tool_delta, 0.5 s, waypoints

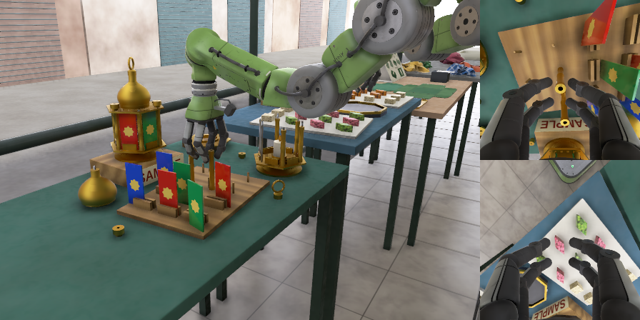R 409 220 1345, 0 100 0, -95 0 -30, 28, tips 19 -22 146, 18 22 146, -18 22 146, -18 -22 146. L -83 319 935, 0 100 0, -63 1 -77, 23, tips 18 19 147, 18 -20 147, -18 -17 146, -18 18 146. Base. Camera 422, 0 34 94, 100 0 0

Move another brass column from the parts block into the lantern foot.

R500500500500500500501t499500500i500500500m500501500r500500500 L500500501500500500487t500494500i500508500m500504500r500497500 B500500500
